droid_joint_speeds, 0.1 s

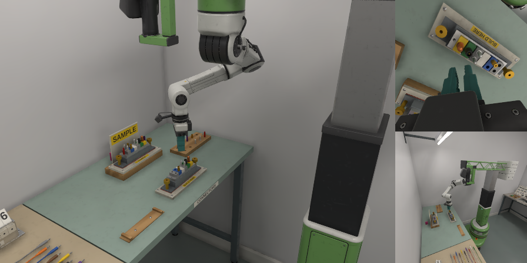R joints 87 74 -125 123 -124 72 5, 564 -104 942, 0 0 -100, -67 74 0, 14. Torso joints 608. Base. Camera -170 939 1614, 48 -77 -43, -85 -53 -1

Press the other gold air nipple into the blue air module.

[0.09, 0.12, 0.08, -0.66, 0.40, -0.33, -0.68, 0.85, -0.004, 0.000, 0.000, 0.00]
